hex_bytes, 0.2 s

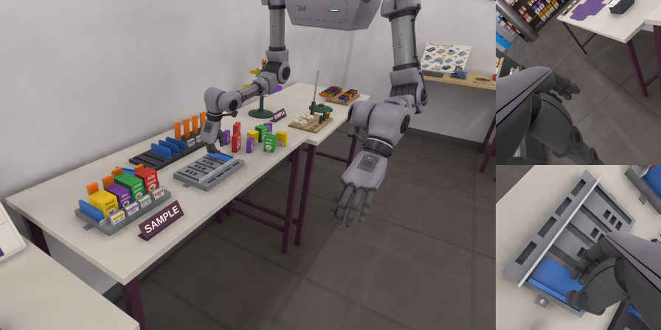R -97 581 1225, 25 82 51, -48 56 -67, 17, tips 15 31 125, 22 63 126, 5 63 126, -11 40 66, -27 38 59. L 258 440 626, 0 100 0, 66 0 75, 96, tips 15 12 123, 26 -105 124, 5 -106 125, -16 -106 122, -40 -102 103. Base. Camera 660, 2 47 88, 100 -4 0

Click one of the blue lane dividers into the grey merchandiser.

80180D88F8208067F9CF0800800800800800800800800800800800800800800800800800800800800800000800800800800800800800800800800800800800800800800800800
